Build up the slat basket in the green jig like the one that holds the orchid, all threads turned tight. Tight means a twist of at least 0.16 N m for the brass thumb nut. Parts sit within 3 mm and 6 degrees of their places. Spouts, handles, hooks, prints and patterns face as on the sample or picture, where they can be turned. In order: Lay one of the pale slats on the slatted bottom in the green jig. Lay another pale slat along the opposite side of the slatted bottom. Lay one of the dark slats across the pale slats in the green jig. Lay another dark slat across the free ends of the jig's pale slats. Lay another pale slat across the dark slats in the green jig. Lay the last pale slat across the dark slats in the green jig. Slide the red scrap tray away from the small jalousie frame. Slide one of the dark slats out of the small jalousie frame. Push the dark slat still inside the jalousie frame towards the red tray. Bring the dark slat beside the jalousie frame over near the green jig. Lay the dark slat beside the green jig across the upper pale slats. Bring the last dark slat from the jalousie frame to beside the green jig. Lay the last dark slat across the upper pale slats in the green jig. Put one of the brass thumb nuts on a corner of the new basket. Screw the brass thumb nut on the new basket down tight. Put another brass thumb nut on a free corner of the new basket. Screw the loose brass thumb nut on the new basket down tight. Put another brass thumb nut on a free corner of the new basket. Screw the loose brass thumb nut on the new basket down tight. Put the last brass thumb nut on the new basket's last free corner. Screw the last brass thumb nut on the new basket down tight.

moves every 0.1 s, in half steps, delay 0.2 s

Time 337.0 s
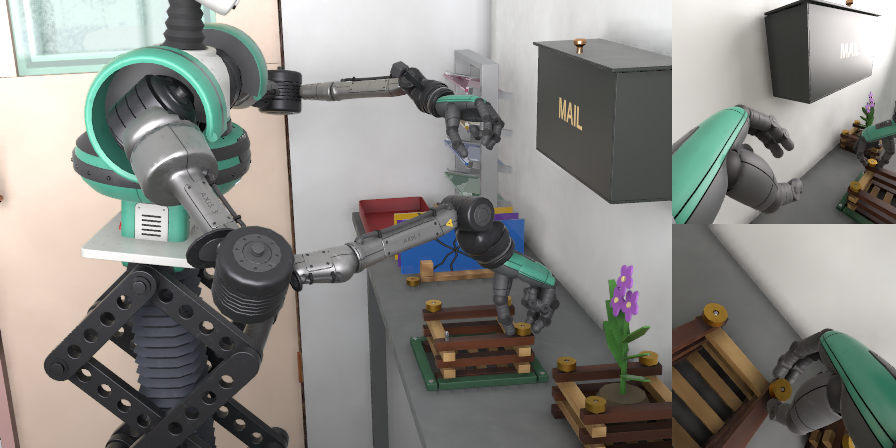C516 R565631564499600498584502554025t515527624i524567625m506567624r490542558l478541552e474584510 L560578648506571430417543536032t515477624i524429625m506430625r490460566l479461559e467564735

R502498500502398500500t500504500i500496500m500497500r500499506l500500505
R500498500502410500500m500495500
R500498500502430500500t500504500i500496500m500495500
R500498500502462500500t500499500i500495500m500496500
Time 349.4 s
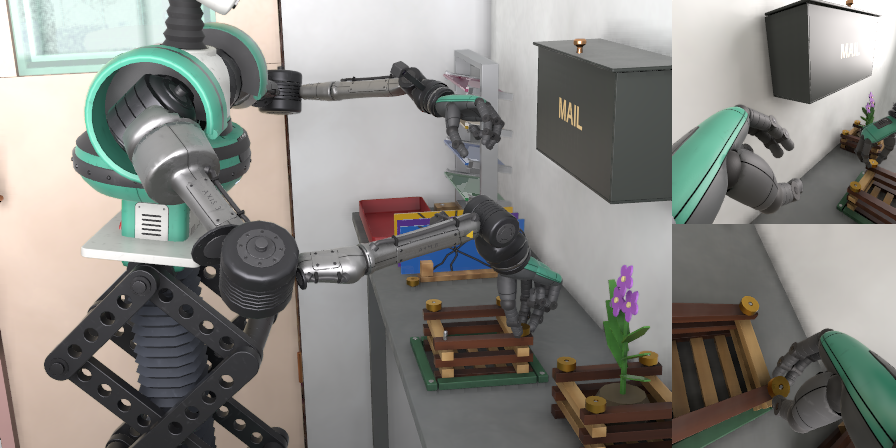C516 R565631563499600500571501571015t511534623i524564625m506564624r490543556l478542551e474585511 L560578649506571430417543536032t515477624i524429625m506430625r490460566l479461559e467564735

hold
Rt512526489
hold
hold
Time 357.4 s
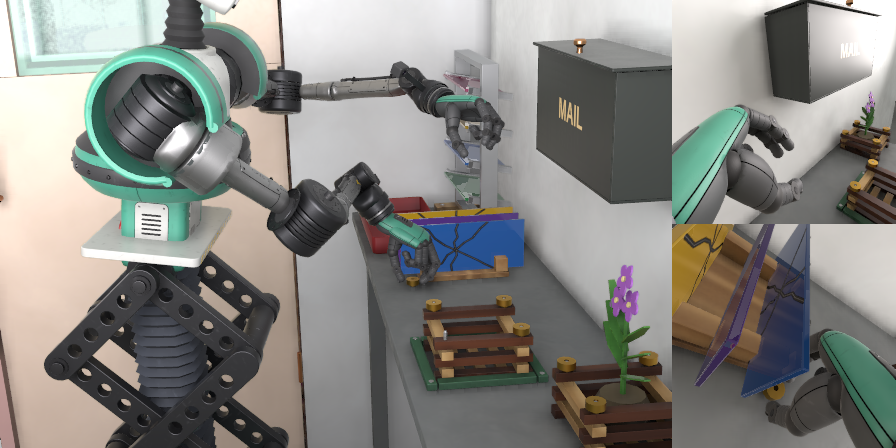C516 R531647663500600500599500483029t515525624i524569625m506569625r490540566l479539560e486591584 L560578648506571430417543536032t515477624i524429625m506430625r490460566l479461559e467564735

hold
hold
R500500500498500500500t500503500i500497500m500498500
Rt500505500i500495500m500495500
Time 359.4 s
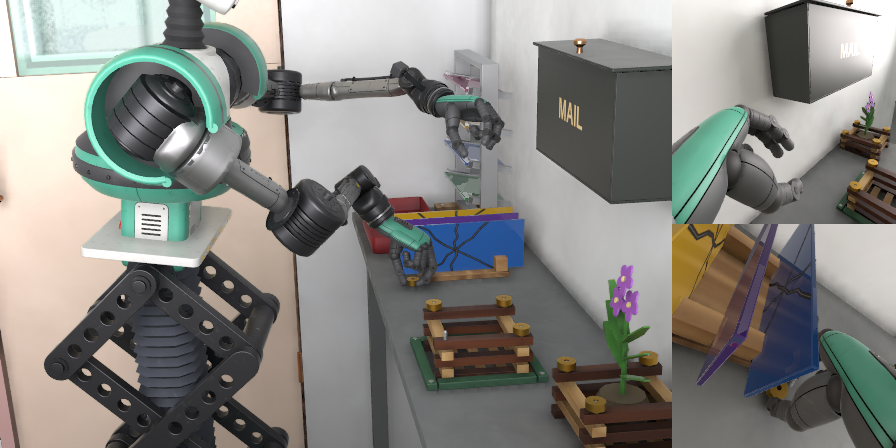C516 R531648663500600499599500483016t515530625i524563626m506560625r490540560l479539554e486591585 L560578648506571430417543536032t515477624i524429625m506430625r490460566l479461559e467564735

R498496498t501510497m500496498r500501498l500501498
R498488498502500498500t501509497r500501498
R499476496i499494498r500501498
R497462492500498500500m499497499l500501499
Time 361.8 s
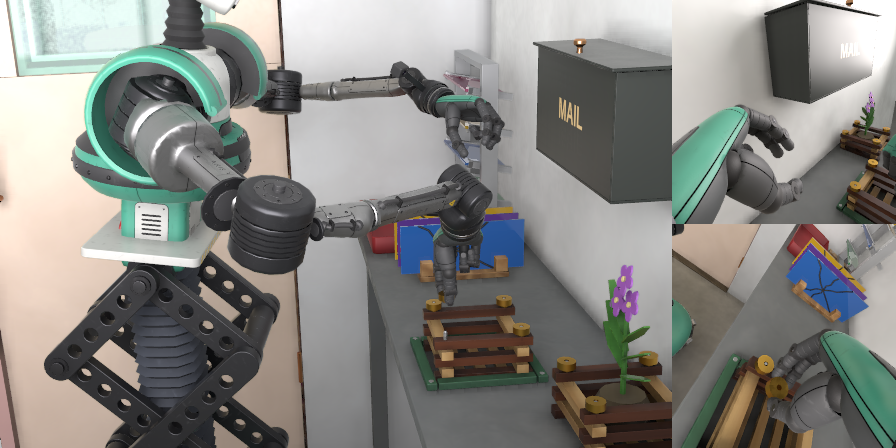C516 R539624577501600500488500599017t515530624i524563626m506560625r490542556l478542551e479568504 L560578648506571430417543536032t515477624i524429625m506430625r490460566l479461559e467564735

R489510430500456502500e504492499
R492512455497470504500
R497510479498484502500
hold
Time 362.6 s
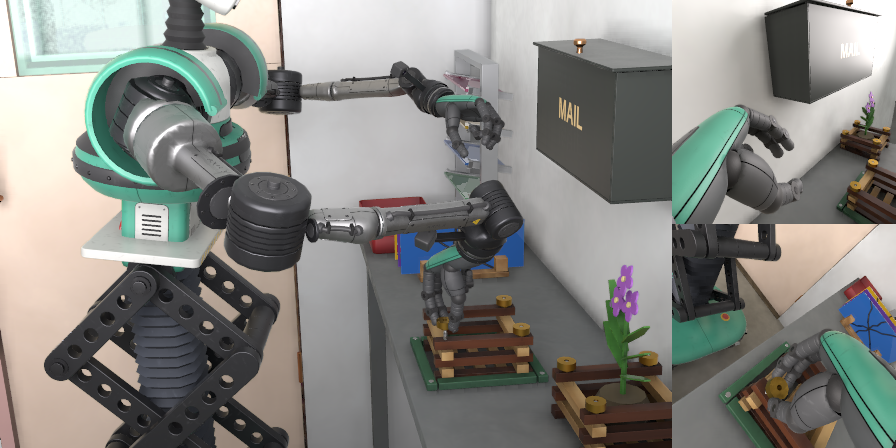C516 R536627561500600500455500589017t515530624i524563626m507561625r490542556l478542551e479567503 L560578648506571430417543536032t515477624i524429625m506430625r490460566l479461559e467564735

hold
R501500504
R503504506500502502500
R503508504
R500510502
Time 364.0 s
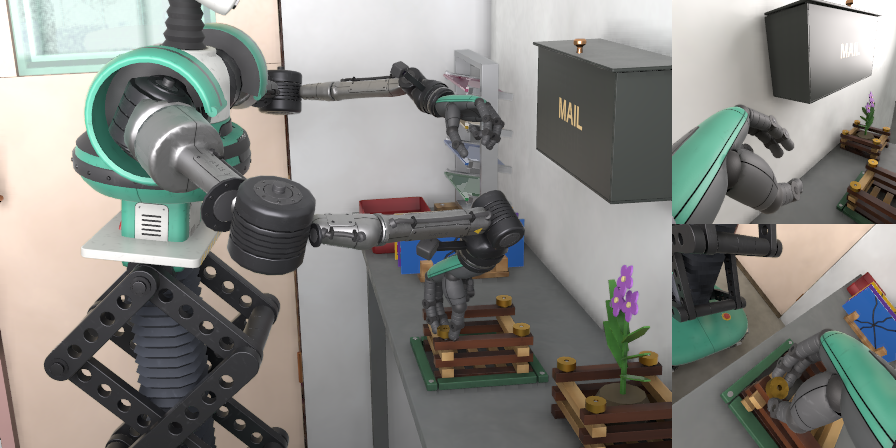C516 R537630562499600499457500591017t515529624i524563625m507561625r490542556l478542551e479569505 L560578648506571430417543536032t515477624i524429625m506430625r490460566l479461559e467564735

R501502496500592498500
R501502496500602500500e432476453
R501502496500602500500
R501502496500594500500
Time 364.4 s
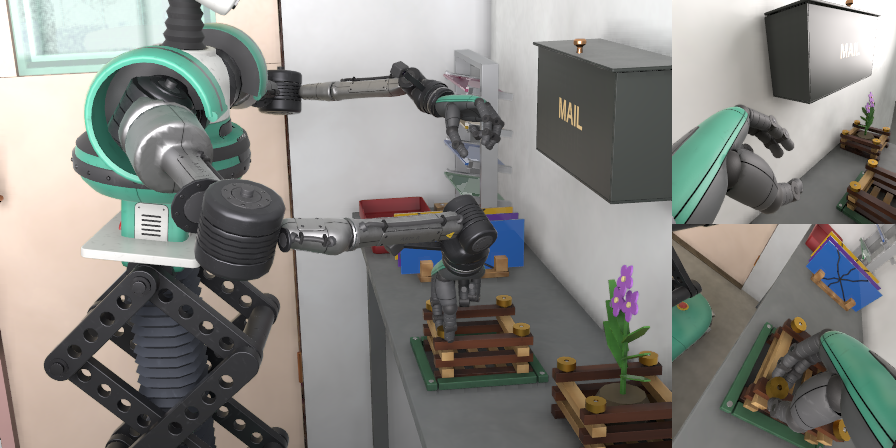C516 R537630562499600499514501599017t515530624i524563625m506560625r490542556l478542551e467566496 L560578648506571430417543536032t515477624i524429625m506430625r490460566l479461559e467564735

R499502496500588498500
R498502498500584498500
R496502497502584498500e470518496
R496502497502588500500e477546507
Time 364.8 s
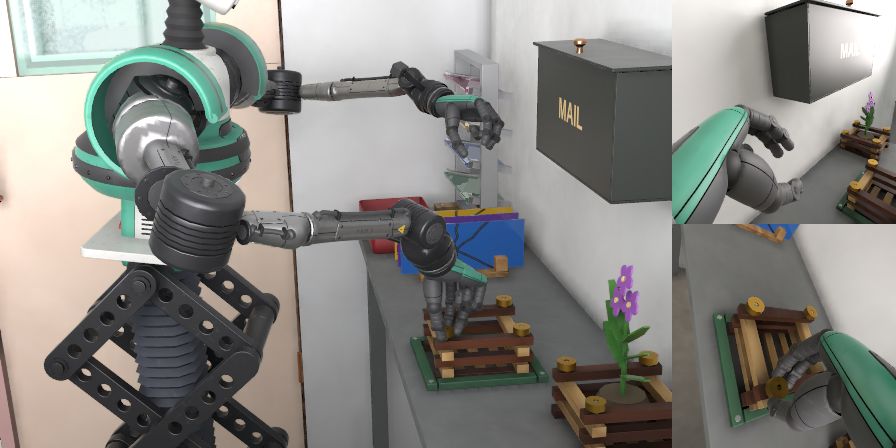C516 R537630561499600499571502570017t515530624i524563625m506560625r490542556l478542551e459562491 L560578649506571430417543536032t515477624i524429625m506430625r490460566l479461559e467564735

R498502498500596500500
R498502498498604500500
R498502498498608498500
R498502498498604498500
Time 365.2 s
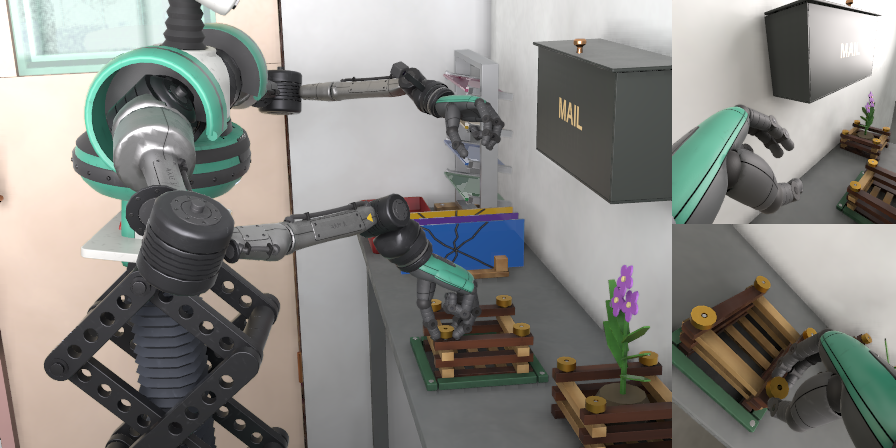C516 R536630561499600500600501500017t515530625i524563626m506560625r490542556l478542551e457572494 L560578648506571430417543536032t515477624i524429625m506430625r490460566l479461559e467564735

R496500499498592500500
R498500500498566500500t501505499i500497499m500499499
R500500502498534500500t499500500i500501500m500501500
R500500502500490500500t500499500
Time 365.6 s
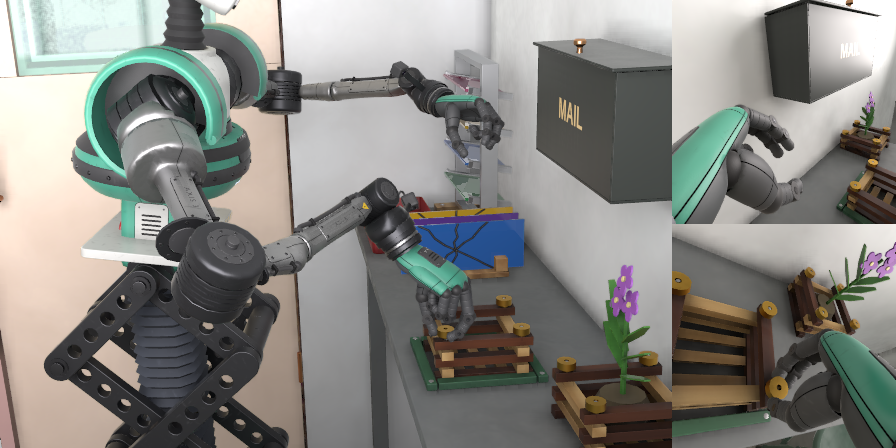C516 R536630561500600500586500448017t515529625i524563626m506560625r490542556l478542551e465584504 L560578649506571430417543536032t515477624i524429625m506430625r490460566l479461559e467564735

R500500502500446502500t500498500i500502500m500502500
R500500502500416502500t501498500i500502500m500502500e461440444
R501498504500398500500t500497500i500503500m500504500
R499498504500394500500t500497500i500504500m500508500r500499504l500500502
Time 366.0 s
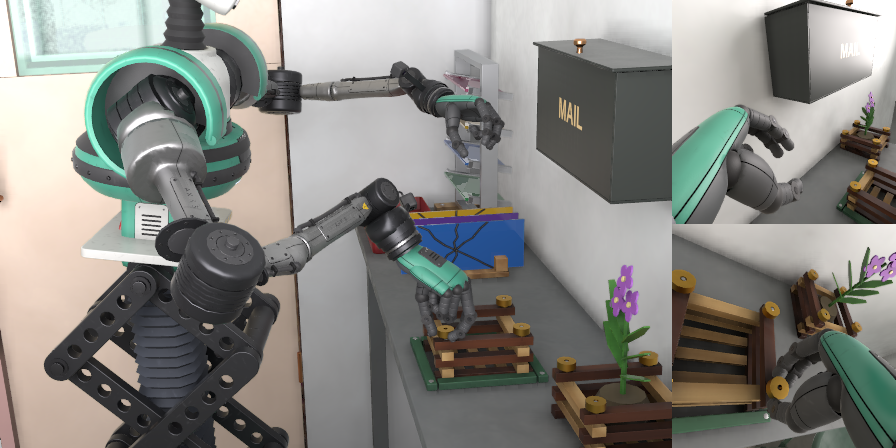C516 R536630561499600499597501476021t514527625i524566626m506562625r490542556l478542551e461579499 L560578648506571430417543536032t515477624i524429625m506430625r490460566l479461559e467564735

R498498502502398500500i500503500l501498505
R500498500502404500500t501499500m500504500r500497505l500499503e491452479
R502498498502410498500r500499505l501498505
R502498498502416498500r500499505
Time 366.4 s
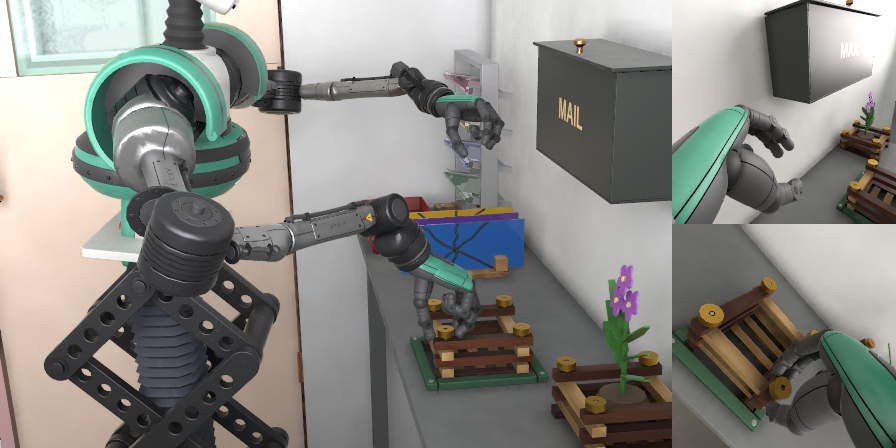C516 R536631562499600498583502555030t515525625i524569626m506570625r490540561l478540555e456567492 L560578648506571430417543536032t515477624i524429625m506430625r490460566l479461559e467564735

R502498498502414500500l501499504
R502498500502410500500
R502498502502406500500r500500501
R500498502502398500500l500500501
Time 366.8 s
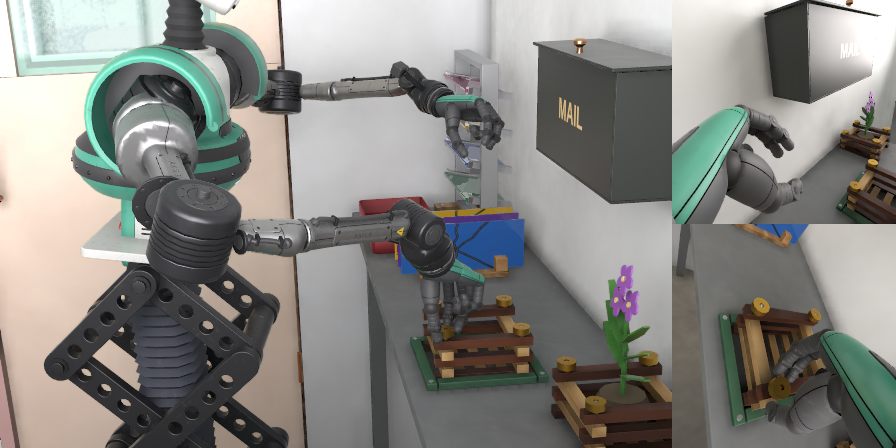C516 R536630561499600499534501594030t515525625i524569626m506570625r490540565l479539559e461567493 L560578648506571430417543536032t515477624i524429625m506430625r490460566l479461559e467564735

R500498502500392500500
R500498500500390500500
R500500500500394502500t500506500i500494500m501496501e581506561
R500500500498404502500
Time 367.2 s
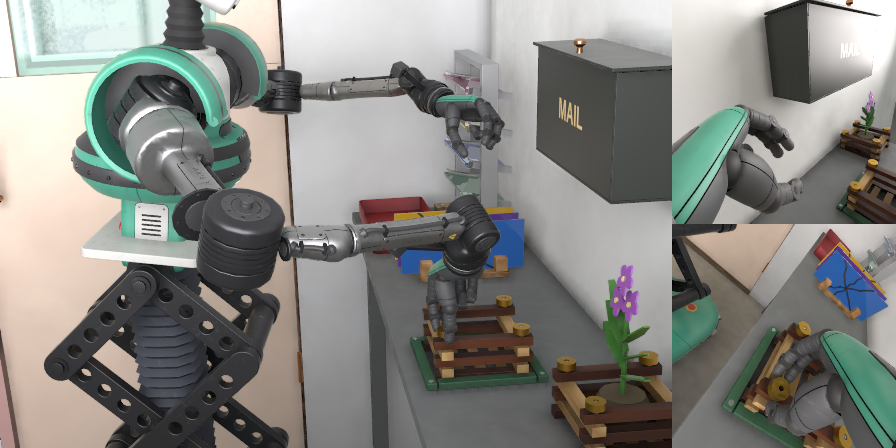C516 R536630561500600500459500591030t515525625i524569626m506570625r490540566l479539560e475572503 L560578648506571430417543536032t515477624i524429625m506430625r490460566l479461559e467564735

R502498498498426500500t500506500i500494500m500495500
R500498498498460500500t500501500i500493500m500494500
R500500500i499498499m500494499
Rt499503499i499497499m500499499
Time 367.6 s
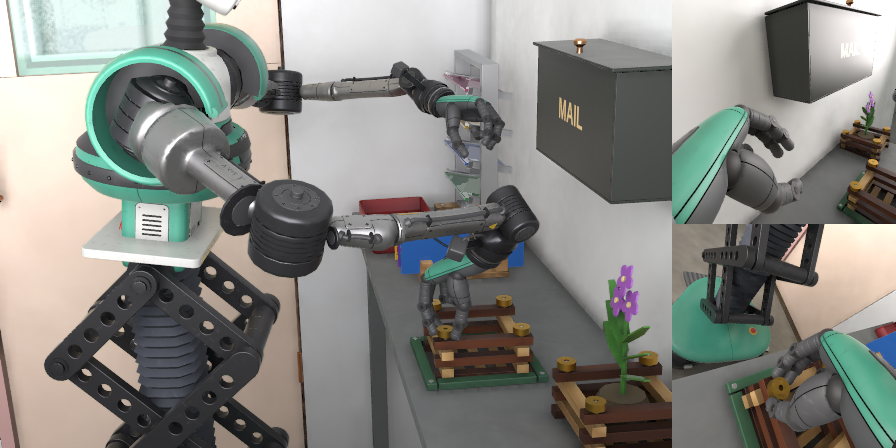C516 R537630561499600500425499566020t516529625i524564626m506565626r490540566l479539560e485572512 L560578648506571430417543536032t515477624i524429625m506430625r490460566l479461559e467564735

Rt500509498i499497499m500499499l500500499
Rt500514496i499495498m500497498r500500497l500500497
R500500500500502500500t500514496i499494498m500495498l501500497
R500500500500526500500i499493498r500500497
R500500500500558500500r500500497l501501498
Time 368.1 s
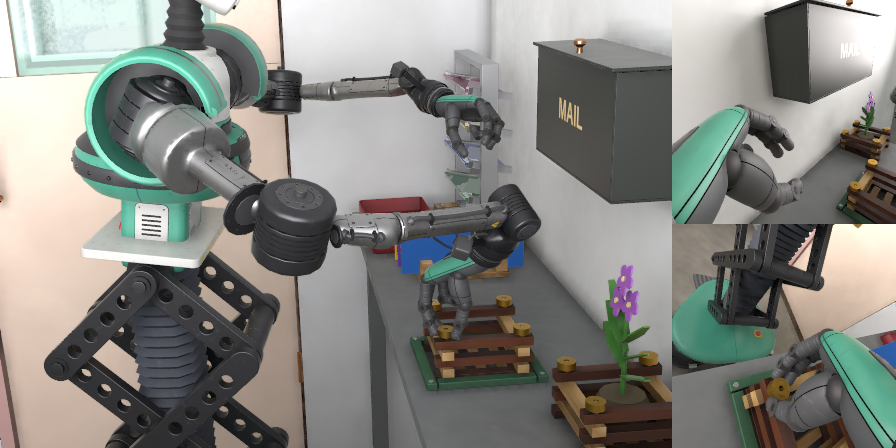C516 R537630561499600500424500565018t516530625i524563626m507564625r490540564l479539558e485572512 L560578648506571430417543536032t515477624i524429625m506430625r490460566l479461559e467564735

R500500500500586500500m499494498r500500497l500500498
R500500500500602500500l500500498e428490438
R500500498500608498500r500500497l500500498
R500500498500608498500
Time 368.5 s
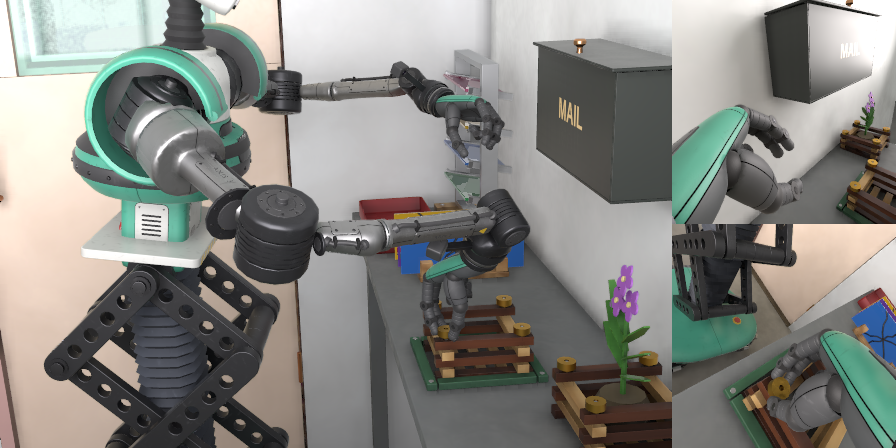C516 R537630561499600499471501596017t516530624i524562626m506564625r490540561l479540555e475572502 L560578648506571430417543536032t515477624i524429625m506430625r490460566l479461559e467564735

R500500498500604500500t501512497r500501497l500501498
R500500500500600500500
R500500500500596500500e453486478
R498500500502590498500r499501499l500501498e459514492
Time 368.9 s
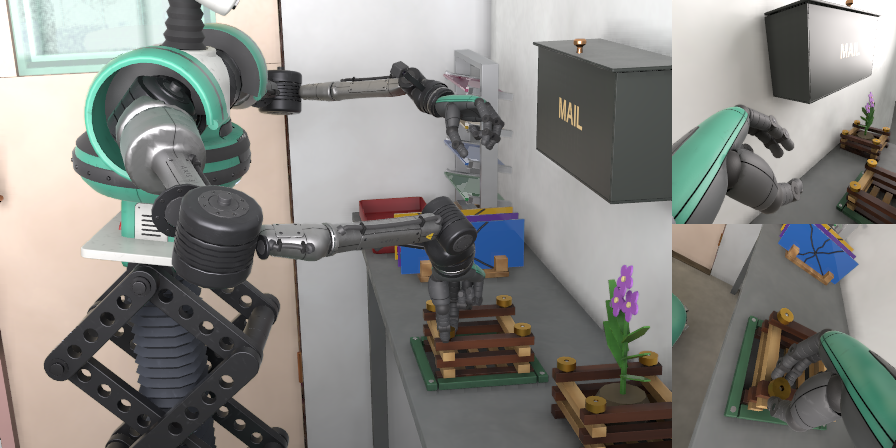C516 R537630561499600499537502593017t515530624i524562626m506564625r491540558l479540553e460567493 L560578648506571430417543536032t515477624i524429625m506430625r490460566l479461559e467564735

R498500500502588498500e463540503
R498500500500596500500e478554515
R500500498500604500500t503513496r500502499
R500500498500608500500
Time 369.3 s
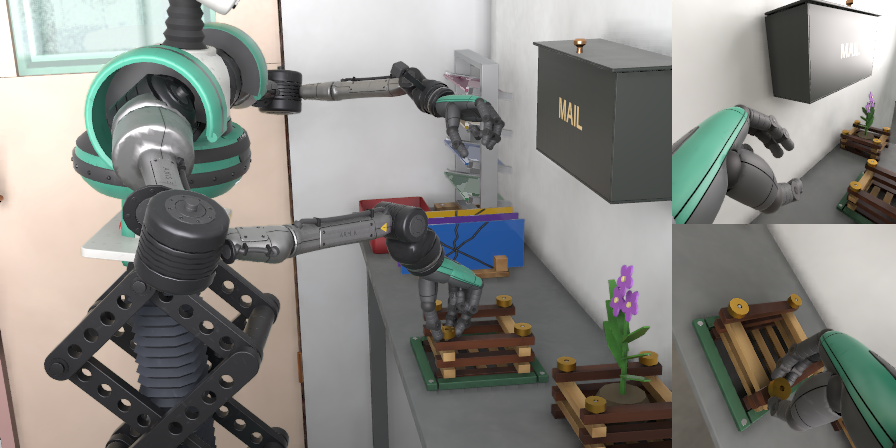C516 R536630561499600500587501550017t515531624i524562626m506564625r490541557l478541551e453573493 L560578648506571430417543536032t515477624i524429625m506430625r490460566l479461559e467564735

R500500498498610500500
R500500498498602500500
R498500500498586502500t501510497i499495498m500495498e546552561
R498498502498556502500t500504499i500498499m500498499
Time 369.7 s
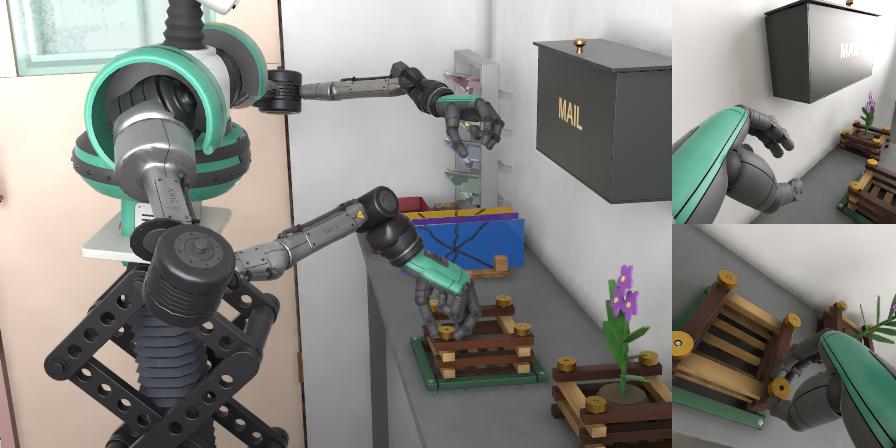C516 R536630561500600501597500475017t516531624i524562626m506564625r490543556l478541551e458587503 L560578648506571430417543536032t515477624i524429625m506430625r490460566l479461559e467564735

R500498502498522502500t500499500i500501500m500501500
R500500502500476502500t500499500
R500500500500436502500t501499500i500502500m500502500
R498500500500410500500t500498500i500503500m500503500
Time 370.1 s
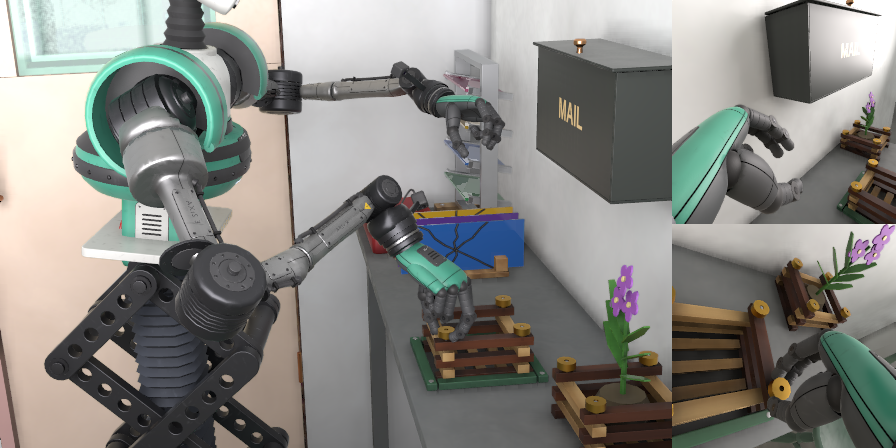C516 R537630562500600500588500452020t515529625i524563626m506565626r490543556l478541551e461590507 L560578648506571430417543536032t515477624i524429625m506430625r490460566l479461559e467564735

R498500500500396500500t499496500i500506500m500505500r500499501l500500501
R498500500500392500500t499496500m500503500r500498504l500499503e473424448
R500498500502392500500i500503500r500499503
R500498498502400500500t500499500r500499507l501498506
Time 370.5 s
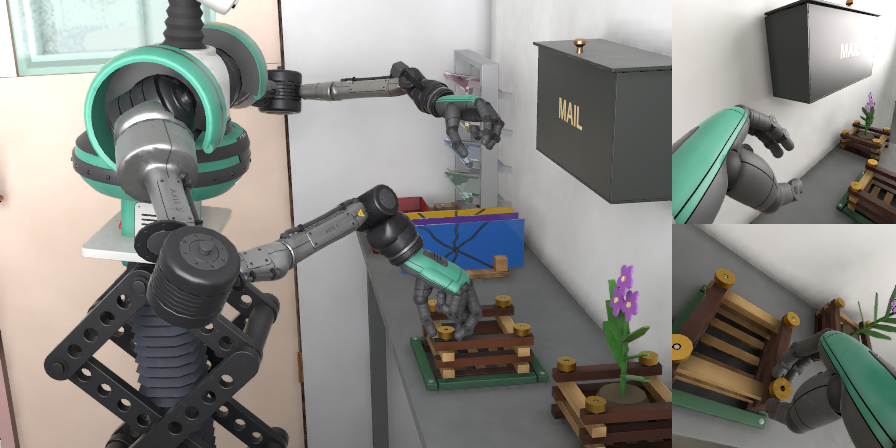C516 R536630562499600499599501511027t516526625i524568626m506569626r490542556l478541551e454576495 L560578648506571430417543536032t515477624i524429625m506430625r490460566l479461559e467564735

R503498496502408500500r500499505l500499504
R502498498502410500500r500500504
R502498500502406500500r500500502l500500502
R500498500502404500500t500501500r500500502
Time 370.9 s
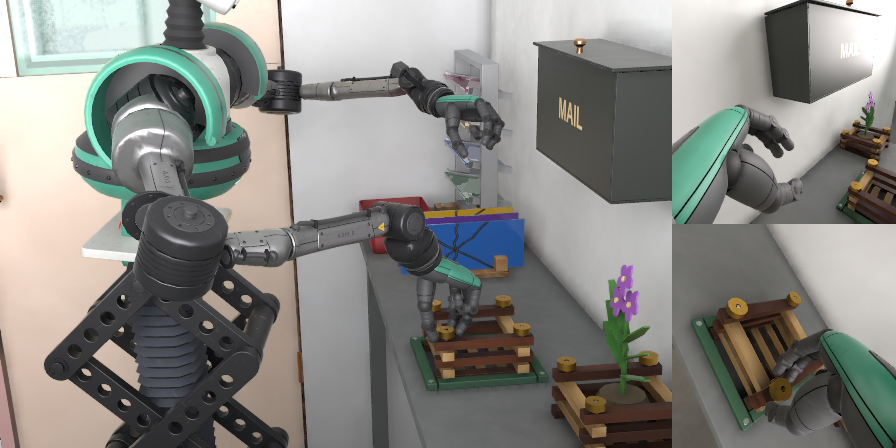C516 R536631561499600498562502579030t515524625i524569626m506569626r490541564l478539557e456571493 L560578648506571430417543536032t515477624i524429625m506430625r490460566l479461559e467564735

R500498500502398500500l501500502e562520535
R502498502502392500500
R502498502500390500500
R500500500500392500500t500504500i499496500m500497500
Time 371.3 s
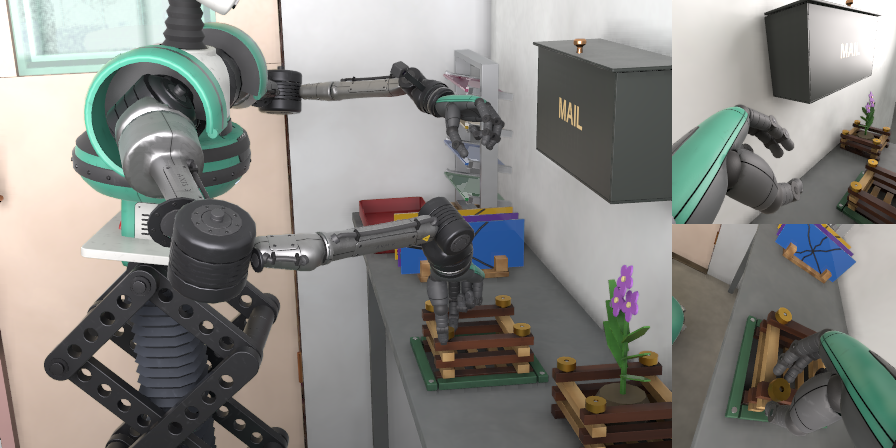C516 R536630561500600500493500600029t515525625i524569626m506569626r490541565l479539559e468575500 L560578648506571430417543536032t515477624i524429625m506430625r490460566l479461559e467564735

R500500498498402500500t500506500i499494500m500495500
R502500498498418502500i500494500m500495500
R502498500498450502500t499500500i500494500m500494500e536490531
Ri500499500m500494500
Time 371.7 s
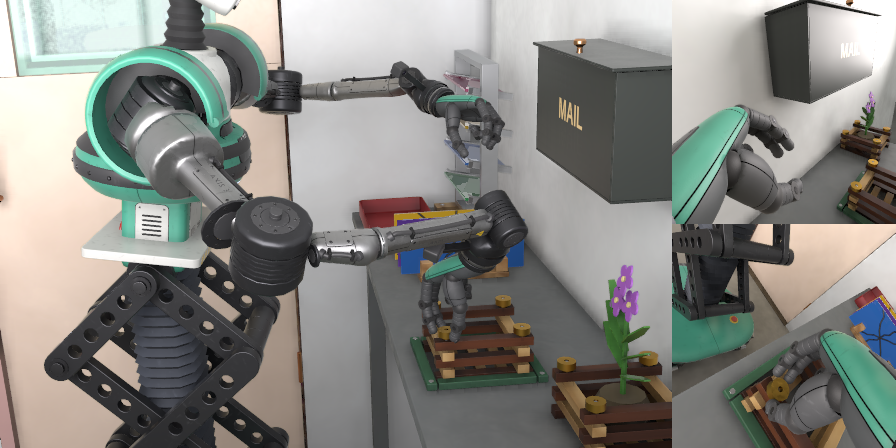C516 R537630561500600500435500576022t516528625i523565626m506566626r490541566l479539559e483576512 L560578648506571430417543536032t515477624i524429625m506430625r490460566l479461559e467564735

hold
hold
Rt500507499i500494499m500498499
Rt501512497i499492498m500496498r500500498l500500498
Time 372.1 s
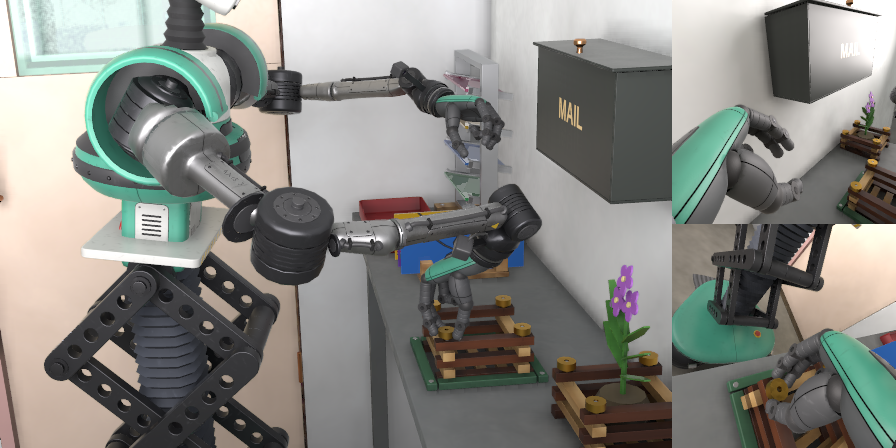C516 R537630561499600500424500565021t515527625i524564626m506561626r490541566l479539559e485575513 L560578648506571430417543536032t515477624i524429625m506430625r490460566l479461559e467564735

R500502498t500512497i499492498m500495497r500500497
Rt500509497i499494498l501500497
Rt500508498r500500497
Rr500500497l501501498
Rm500496499l500500498
R500500498500504500500t501510497r500500497l500500498
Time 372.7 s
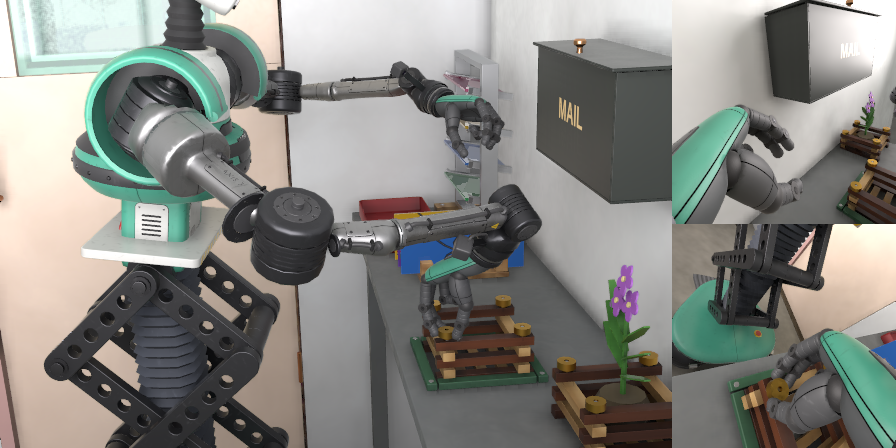C516 R537630561499600499424500565018t515529624i524562626m506561625r490541562l479540556e485575513 L560578649506571430417543536032t515477624i524429625m506430625r490460566l479461559e467564735

R500500498500532500500t501511497i499493498m500495498l500500498
R502500498500564500500t501512497r500501497l500501498
R502500498500590498500l500501498
R500500498500604498500i498492498
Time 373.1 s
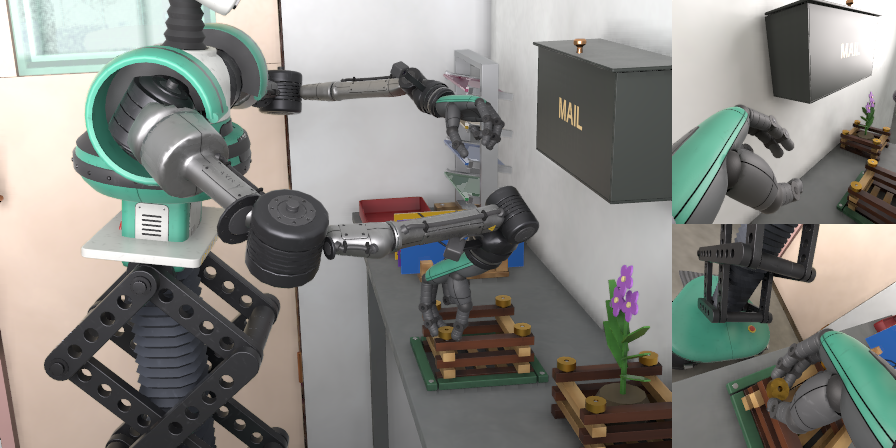C516 R537630561499600499441500581017t515529624i525562626m506561625r490541559l479540553e481576510 L560578649506571430417543536032t515477624i524429625m506430625r490460566l479461559e467564735

R501500496500610500500r499501498l500501499e419484439
R503500496500610500500
R501500496500606498500
R500500498502600498500
